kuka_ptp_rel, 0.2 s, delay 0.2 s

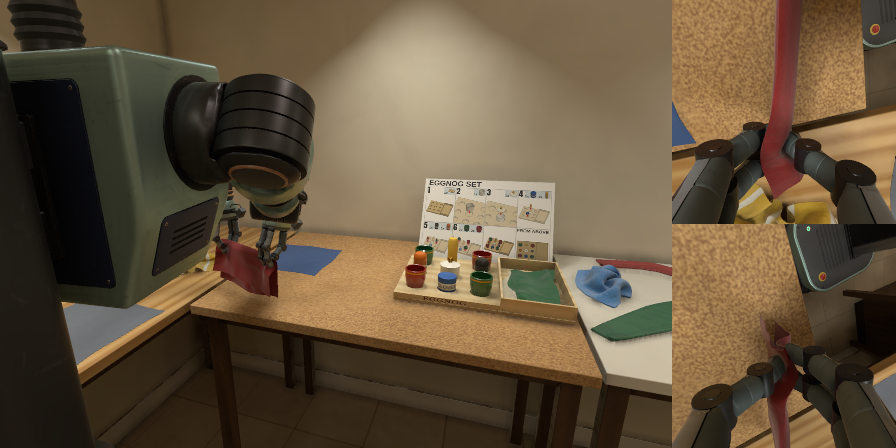R joints 59 -19 34 5 -105 -139, 590 4 126, -27 18 -95, -88 35 31, 0, tips 0 -6 147, 12 6 148, -12 5 148. L joints 58 -7 41 -4 -101 -17, 663 174 126, -5 2 -100, -93 37 5, 0, tips 0 7 147, 12 -6 148, -12 -5 148. Torso joints 739. Base. Camera -329 -415 510, 93 23 -28, 24 -97 -2

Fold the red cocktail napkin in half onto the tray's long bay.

R: PTP_REL {A1 -0.82, A2 0.23, A3 0.54, A4 2.75, A5 -1.39, A6 3.16}
L: PTP_REL {A1 -0.39, A2 0.05, A3 0.74, A4 -0.30, A5 -0.93, A6 -2.66}
